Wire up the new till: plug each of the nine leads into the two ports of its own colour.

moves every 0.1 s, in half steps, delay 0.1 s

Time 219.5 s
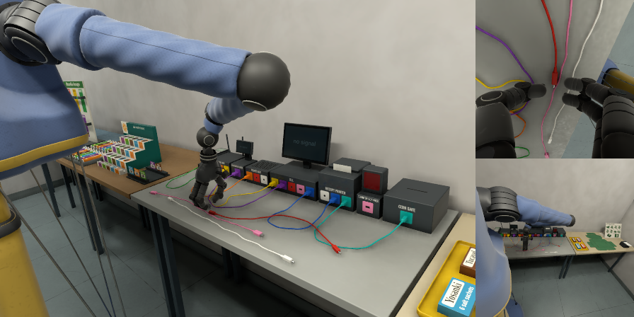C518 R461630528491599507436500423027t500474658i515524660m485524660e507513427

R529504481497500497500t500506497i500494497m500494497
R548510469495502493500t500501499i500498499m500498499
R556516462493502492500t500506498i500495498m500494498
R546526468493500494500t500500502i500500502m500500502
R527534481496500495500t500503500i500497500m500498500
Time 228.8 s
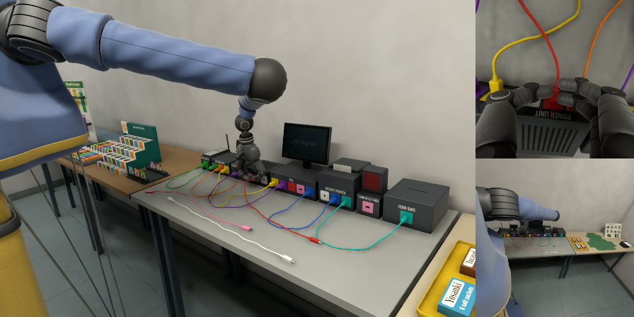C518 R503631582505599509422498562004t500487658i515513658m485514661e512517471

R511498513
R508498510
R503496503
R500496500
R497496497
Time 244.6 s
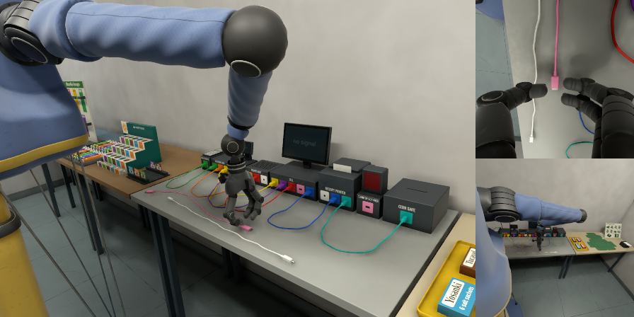C518 R492632494506600494568500573025t500476659i515523660m485523660e503493405

R488532507
R491526503500496500500
R496518501
R498508501
R496502500
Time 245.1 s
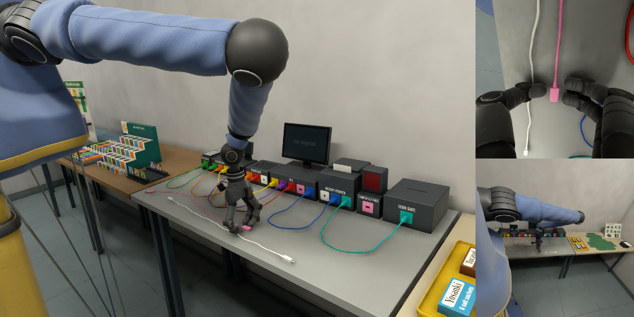C518 R491640495506600494566500575026t500475659i515523659m485523660e503498409

Ri500500501
hold
Ri500500502
Rt500505500i500497501m500496500
hold
Ri500496501m500496500
Rt500503500i500496501m500496500
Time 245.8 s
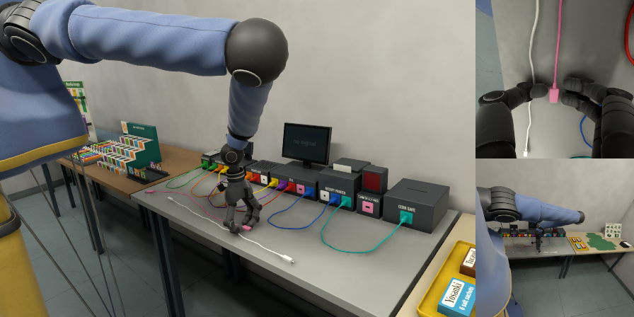C518 R491640495506600495566500575020t500479658i515521659m485521660e503498408

Rt500503500m500496500
Rt500503500i500496501m500496500
Rt500498500i500496501m500501500
Ri500496501m500501500
Ri500496501
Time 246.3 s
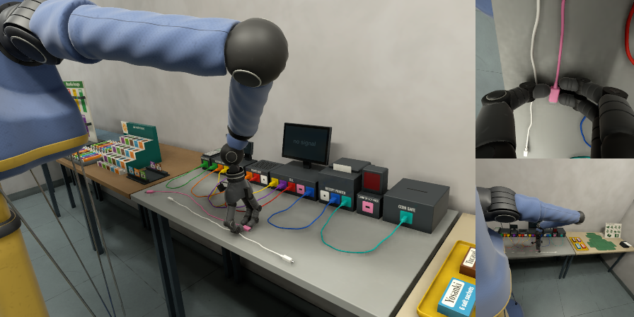C518 R491640495506600495566500575013t500481659i515515659m485517660e503498408

Ri500496501
Ri500496501
Ri500496501
Ri500496501
Rt500505499i500499500m500497499
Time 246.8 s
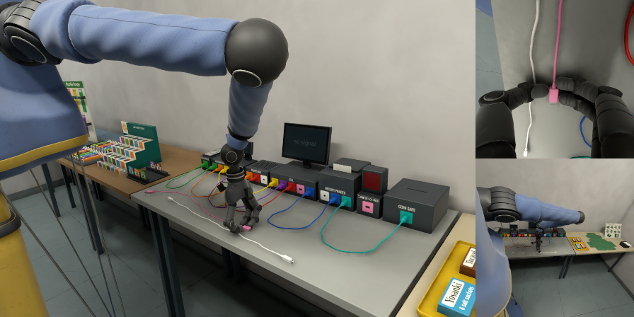C518 R491640495506600495566500575012t500479658i515510659m485518660e503498408

Rt500513494i500493496m500491496
Rt500520489i500488492m500485492
R497498499t500520488i500485491m500483491
R497492499
R499484498
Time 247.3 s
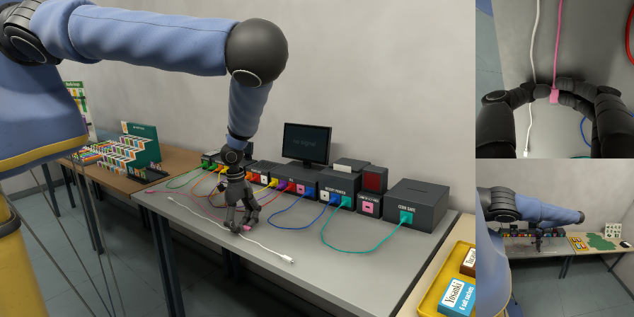C518 R491640495506600495566500576008t500482658i515509659m485516659e503498408

R504468499t500520488
R512454498500498500500m500483492
R530444493500492500500
R547442489500484500500
R570448481500470500500t500520487i500483491
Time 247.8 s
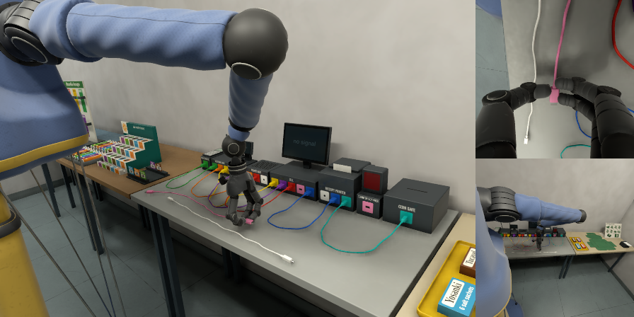C518 R494632494506600495564500577007t500483658i515509659m485516660e503493405

R588458474500454500500
R605472467500444500500
R613482465500440500500
R617488465499436498500
R618492467501434497500
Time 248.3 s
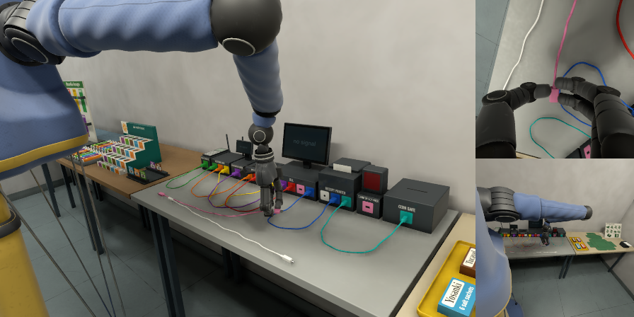C518 R518623488507600498528500596007t500483659i515509660m485516660e499483397

R618494473502436499500
R622496478500436500500
R623500486501436497500
R621504493501436497500
R615508504499438498500e524534547
